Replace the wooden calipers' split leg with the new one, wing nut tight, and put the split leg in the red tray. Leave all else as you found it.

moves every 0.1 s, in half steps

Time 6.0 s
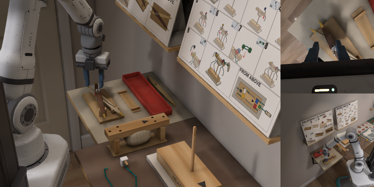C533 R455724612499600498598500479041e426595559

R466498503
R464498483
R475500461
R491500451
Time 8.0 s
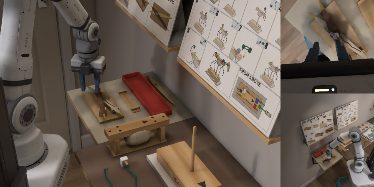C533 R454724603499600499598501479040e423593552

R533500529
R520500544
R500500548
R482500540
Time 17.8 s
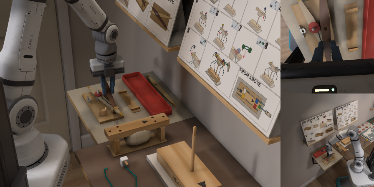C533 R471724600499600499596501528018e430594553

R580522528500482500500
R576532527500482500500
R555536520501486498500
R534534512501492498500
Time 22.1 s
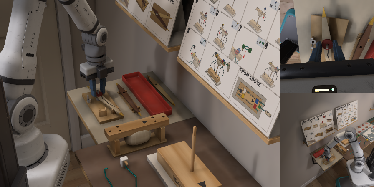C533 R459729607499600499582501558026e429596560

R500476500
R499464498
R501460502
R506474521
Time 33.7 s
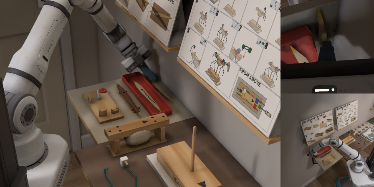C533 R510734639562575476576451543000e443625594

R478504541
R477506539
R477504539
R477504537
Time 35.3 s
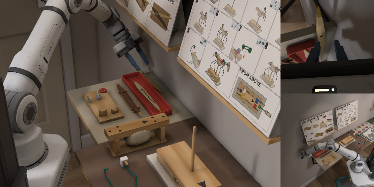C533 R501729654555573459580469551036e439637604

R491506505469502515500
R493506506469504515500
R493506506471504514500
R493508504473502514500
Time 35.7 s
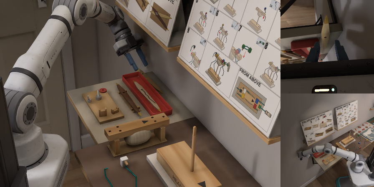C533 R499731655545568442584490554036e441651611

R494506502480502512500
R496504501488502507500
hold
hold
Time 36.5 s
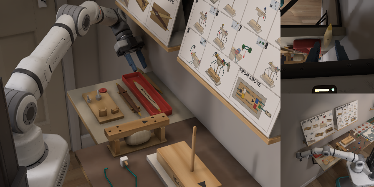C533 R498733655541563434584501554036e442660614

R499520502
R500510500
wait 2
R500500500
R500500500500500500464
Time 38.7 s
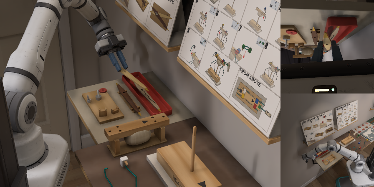C533 R479722635543563436583501556019e432631603

R427494420499498502500
R429496422
R430496424500498500500
R441498435
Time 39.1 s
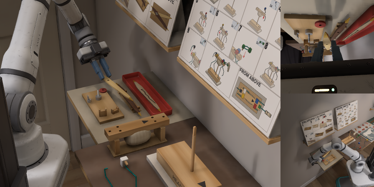C533 R464721619544563437581501558019e424618594

R459498455
R477500475
hold
hold
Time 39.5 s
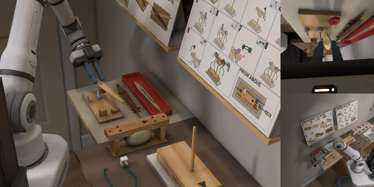C533 R460721614544563436582501558019e421614591

R500500500
hold
R497500495500498500500
R491500488501496502500
R487500483
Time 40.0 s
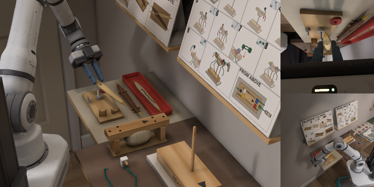C533 R459721613544564437581502559019e420613590

R488500480500498500500
R492502486500498500500
R494500491
R497504495
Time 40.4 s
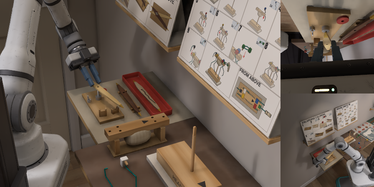C533 R457721610545564438580502560019e419611588

R498508499
R500516500
R500520500
R500524500
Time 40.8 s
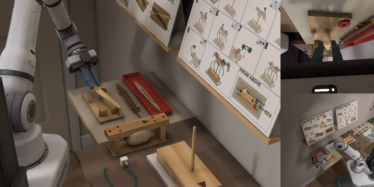C533 R457724609545564438580502560019e419613590

R500526500
R500522500
R500514500502498499500
R500508500
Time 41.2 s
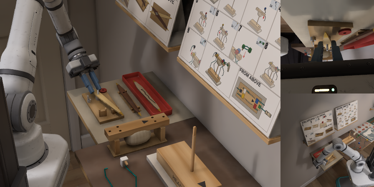C533 R457728609545564438580502560019e420615592

hold
R500500500
hold
hold
R500500500500500500515
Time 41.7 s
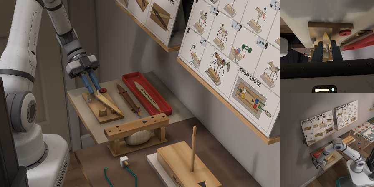C533 R457729609546564439580501560019e420615592

R500500500498500501509
hold
R500500500500500500500
hold
hold
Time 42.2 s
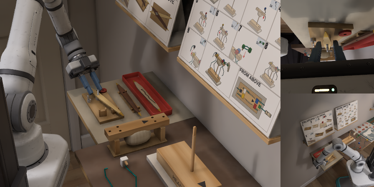C533 R457729609545564438580502560028e420616593

R500496500
R500488500
R500484500504502501508
R503486503511504501500
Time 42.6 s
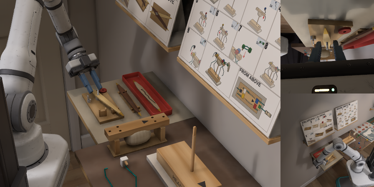C533 R457727610545565439580501560029e420614591

R504490507518508504500
R505496509524512506500
R507498511531514508500
R507500511531514508500
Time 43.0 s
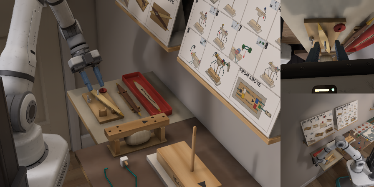C533 R458726611538576448585495553036e421609585

R507500511531514508500
R506500513532516510500
R506500513530518511500
R507502512528518511500
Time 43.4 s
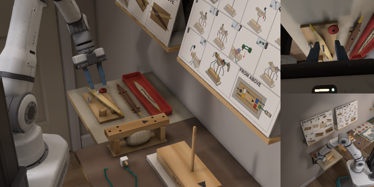C533 R459726614527589462591490541036e424604578

R505504511528518513500
R505504511528518513500
R507502511528518513500
R507504512527518516500
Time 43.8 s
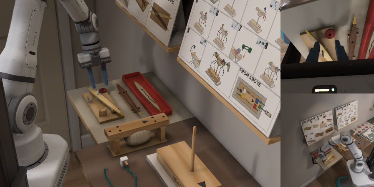C533 R461727617514597479596492526036e427602571

R507504511527518516500
R506502513525518516500
R505502509520516513500
R504502507515510508500
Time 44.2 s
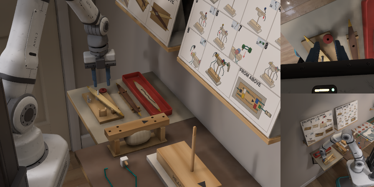C533 R462728619501600495599499512036e430600567

R503502503508506506500
hold
hold
hold
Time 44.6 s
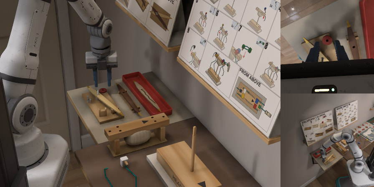C533 R462728620499600499600501510036e431600567

hold
hold
R500500500500494500500
R498500501502488499500
R498500501502478499500
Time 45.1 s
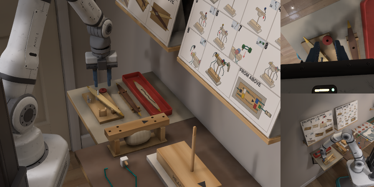C533 R462728620499600499599501514036e431600566

R500498500500468500500
R502498499500464500500
R500500500500464500500
R500500500500462500500
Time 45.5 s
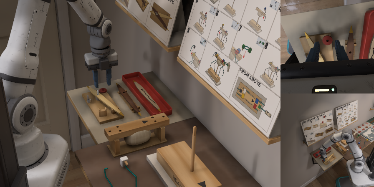C533 R462728620499600499593501538036e431600566

R500500500500462500500
R500500500500462500500
R500500500500464500500
R500500500502464499500
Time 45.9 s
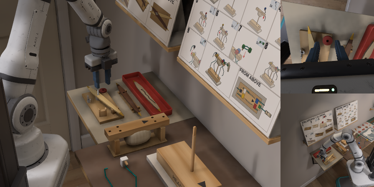C533 R462728620499600499578501562036e431600567

R500500500502466499500
R500498500500474500500
R500498500500484500500
R500500500500492500500
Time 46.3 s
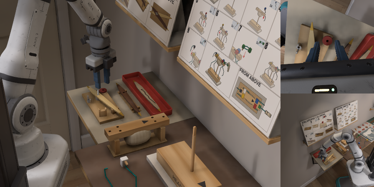C533 R462728620499600499566501576036e431600566

hold
hold
R502508499
R502518499
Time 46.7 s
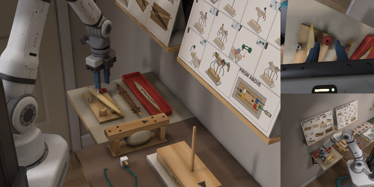C533 R462729620499600499564501577036e431600567

R502524499
R500524500
R500518500
R499510498
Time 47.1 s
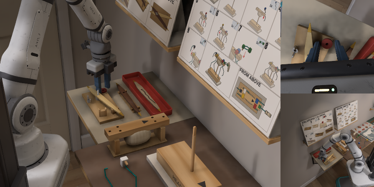C533 R463734620499600499564501577036e433602570

hold
R500500500
R500500500500500500464
hold
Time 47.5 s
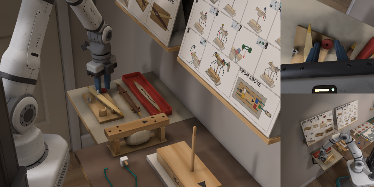C533 R462734619499600499564501577031e433602570

hold
hold
R500498500
R500492500
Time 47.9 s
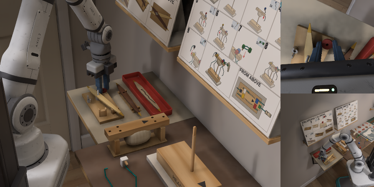C533 R462734619499600499564501577025e433602570

R500484500
R497474497
R495466491
R489460476
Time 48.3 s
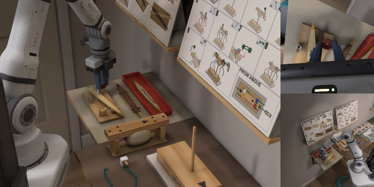C533 R462728618499600499564501577025e431600566

R483460461
R484470463
R489484474498500501500
R496494486
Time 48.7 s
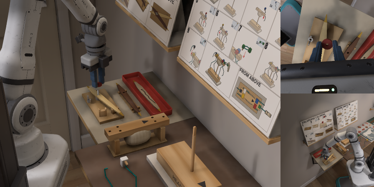C533 R459723612499600499564501577025e427595558

hold
hold
hold
R500502492
R499502482
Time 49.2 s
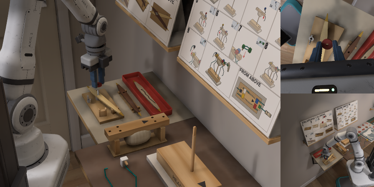C533 R459723611499600499564502577025e427595557

R501502479
R502502483
R501502489
R500502492
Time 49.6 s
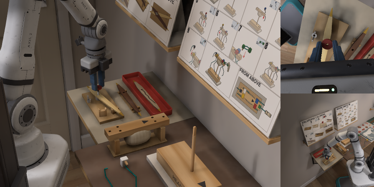C533 R459723607499600499564501577025e426594556

R499508496
R499512498
R500516500
R500518500
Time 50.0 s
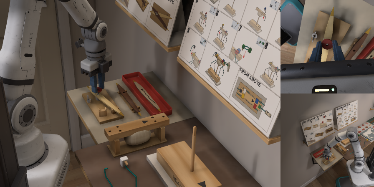C533 R459725606499600499564502577025e427595557

R500520500
R500518500
R500514500
R500508500
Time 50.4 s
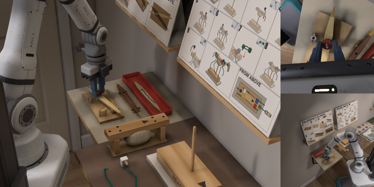C533 R459729606499600499564502577025e429596560

R500504500
hold
hold
R500500500500500500514
R500500500500500500510
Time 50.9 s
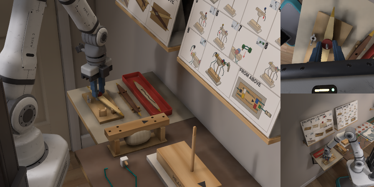C533 R459730606499600499564501577027e429597560

hold
R500500500
R500496500
R500488500
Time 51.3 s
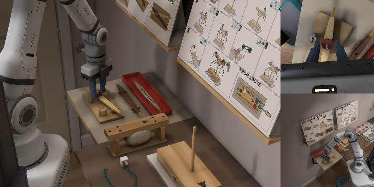C533 R459729606499600499564501577035e429597560

R500478500
R500472500
R508472500499504498494
R521478503501512498500
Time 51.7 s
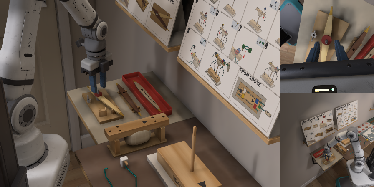C533 R460724607500600499566501575035e427595556

R536490505501520498500
R552504507501528498500
R560516507501532498500
R562520506501534498500
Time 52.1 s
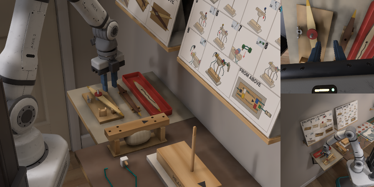C533 R471725608501600500580499560029e431596558

R560522507503534497500
R558522507503532495500
R547520506501526496500
R532516504501518498500
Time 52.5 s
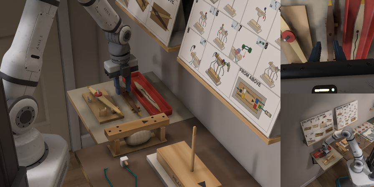C533 R482730609504600501591496542029e439601562

R519508503501510498500
hold
R500500500500502500500
hold
